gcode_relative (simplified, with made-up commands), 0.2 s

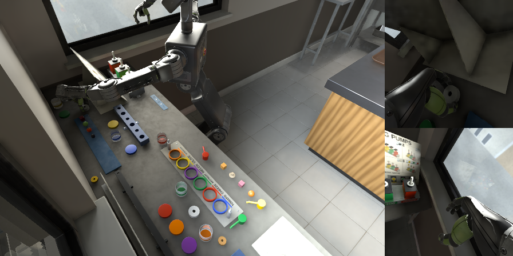R 397 -286 312, -1 0 -100, 100 0 -1, 59, tips 15 10 124, 24 84 125, 6 84 125, -10 40 66, -22 40 59. L 590 296 18, 0 0 -100, -26 96 0, 39, tips 15 -19 124, 24 -73 125, 6 -74 125, -10 -40 61, -21 -40 55. Base. Camera -284 1176 962, 15 -67 -73, -97 -23 1

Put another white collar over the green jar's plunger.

T1 G91 G1 X0.0 Y0.0 Z0.0 A0.0 B0.0 C0.0 S59.4
T2 G91 G1 X0.2 Y0.3 Z15.7 A0.0 B0.0 C0.0 S24.7
T2 M100 (ring) 0.1 0.1 -1.8
T2 M100 (little) 0.8 -1.1 -1.2
